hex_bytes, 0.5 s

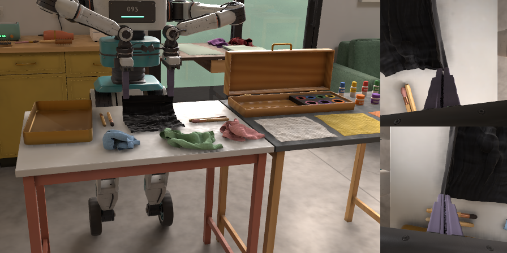R -254 523 1771, 0 100 0, 28 0 -96, 2. L -69 523 1827, 1 100 0, -28 0 96, 2. Base. Camera 618, 1 35 94, 100 -3 0

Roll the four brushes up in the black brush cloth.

80151DA4C800800800FFF807AE2A4E800800800F9C800800800
